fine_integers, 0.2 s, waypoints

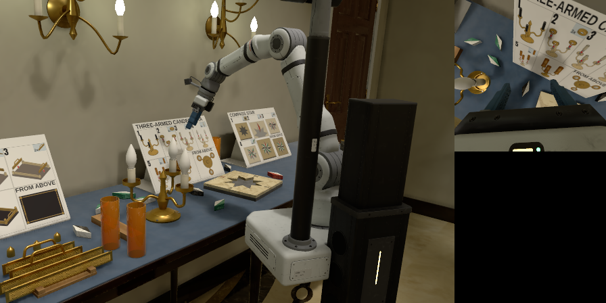R 617 264 1060, 20 35 -92, 87 -49 1, 78. Base. Camera -933 681 1333, 91 -34 -23, -34 -94 4
61656,26359,106035,-24917,-14663,-5248,7820,0,0,0

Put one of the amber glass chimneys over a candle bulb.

67119,22216,105140,-25333,-12554,-7028,7820,-4,0,1
